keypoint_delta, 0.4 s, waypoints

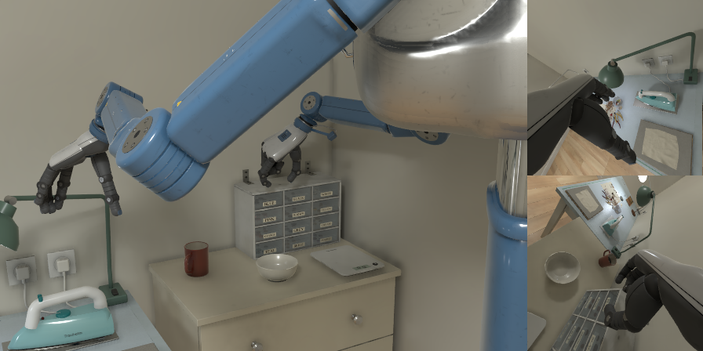R 44 516 1933, -7 94 35, -90 9 -43, 37, tips 22 26 165, 21 107 167, 9 62 106, -14 57 94, -30 56 84. L -427 418 1373, 0 100 0, 95 0 -30, 136, tips 21 15 175, 30 -148 177, 6 -149 178, -18 -150 173, -40 -147 146. Camera 805, 0 25 97, 100 2 0

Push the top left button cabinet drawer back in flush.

done
